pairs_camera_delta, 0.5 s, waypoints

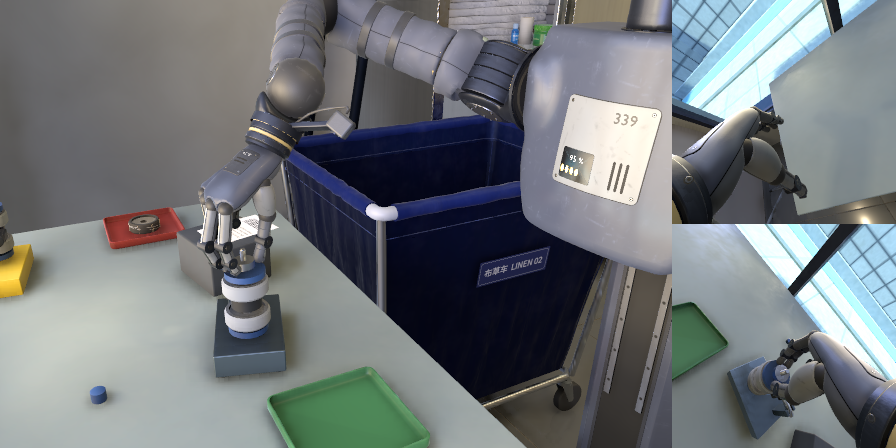R -114 42 730, 0 92 40, -72 28 -64, 27, tips 16 25 125, 23 67 125, 6 68 126, -10 40 62, -22 39 56. L 221 133 287, 1 92 39, 85 -21 48, 96, tips 15 12 123, 21 -106 124, 4 -106 125, -13 -107 122, -28 -104 102. Base. Camera 465, -1 -92 -39

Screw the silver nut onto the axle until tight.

R: position x=-1 y=+1 z=-1 rotation rx=-0.2 ry=-38.5 rz=-16.9 grip=-1 thumb thumb_x=+0 thumb_y=+1 thumb_z=+0 middle middle_x=+0 middle_y=+0 middle_z=+0 ring ring_x=+0 ring_y=+0 ring_z=+4 little little_x=+0 little_y=+0 little_z=+2 | L: position x=+0 y=+0 z=+0 | base forward=+0 left=+0 turn_left=+0.0
